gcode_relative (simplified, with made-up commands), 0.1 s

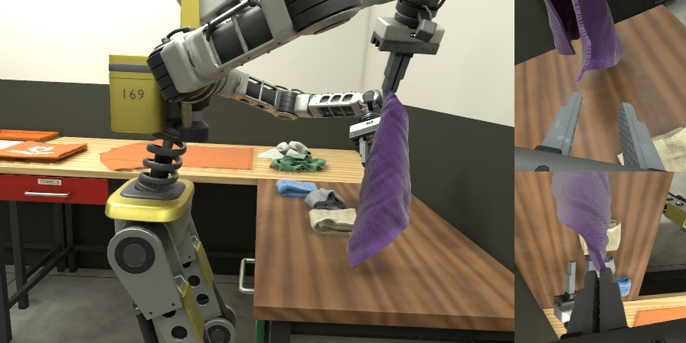R 443 -146 1178, -8 40 -91, -98 -18 1, 3. L 479 21 999, -14 -79 -59, -81 44 -39, 36. Base. Camera 173 -966 1184, 2 97 -22, 100 -1 5

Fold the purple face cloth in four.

T1 G91 G1 X0.0 Y0.0 Z0.0 A0.0 B0.0 C0.0 S2.4
T2 G91 G1 X4.5 Y-9.7 Z-1.9 A-0.9 B-2.0 C-3.2 S36.0
